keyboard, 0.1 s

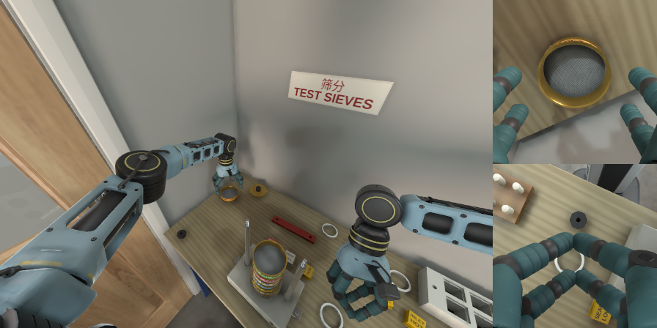R 215 438 92, -12 88 -47, -97 0 24, 0, tips 19 -8 129, 19 5 128, -19 7 128, -19 -6 128. L -82 530 527, 0 100 0, -93 0 -36, 87, tips 19 52 131, 19 -51 131, -19 -51 131, -19 51 132. Base. Camera 602, 0 61 79, 100 0 0

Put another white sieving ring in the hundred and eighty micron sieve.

R> d1 f20 s1 k2 e2 thumb 0 -10 4 index 0 15 7 middle 0 15 6 ring 0 -15 6
